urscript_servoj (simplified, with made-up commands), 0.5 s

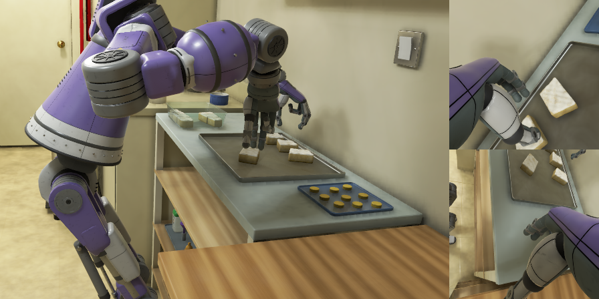R joints 140 119 -108 133 99 -89 -37, 236 -382 178, -15 -22 -96, 56 79 -26, 96, tips 15 -12 123, 23 106 124, 6 106 125, -10 40 66. L joints 93 34 -81 99 52 -63 42, 549 41 111, -1 1 -100, -89 45 1, 50, tips 15 -14 124, 23 -79 126, 7 -79 126, -10 -41 66. Torso joints 477. Base. Camera -140 -1239 441, 33 90 -29, 94 -32 7
right: servoj([2.4481, 2.0692, -1.8834, 2.3206, 1.7283, -1.5469, -0.6430])
right: rq_move(0)
right: set_thumb([0.015, -0.012, 0.123])
right: set_index([0.023, 0.106, 0.124])
right: set_middle([0.006, 0.106, 0.125])
right: set_ring([-0.010, 0.040, 0.066])
left: servoj([1.6149, 0.5993, -1.4121, 1.7287, 0.9097, -1.0975, 0.7333])
left: rq_move(121)
left: set_thumb([0.015, -0.014, 0.124])
left: set_index([0.023, -0.079, 0.126])
left: set_middle([0.007, -0.079, 0.126])
left: set_ring([-0.010, -0.041, 0.066])
set_torso([0.477])
set_base([0.000, 0.000, 0.0000])

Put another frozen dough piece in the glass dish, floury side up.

right: servoj([2.4492, 2.0701, -1.8810, 2.3219, 1.7302, -1.5481, -0.6422])
right: set_middle([0.005, 0.106, 0.125])
left: servoj([1.5898, 0.3753, -1.4448, 1.5984, 0.6786, -1.2744, 1.1418])
left: set_thumb([0.015, -0.013, 0.124])
left: set_index([0.024, -0.080, 0.125])
set_base([0.000, 0.000, -0.0003])
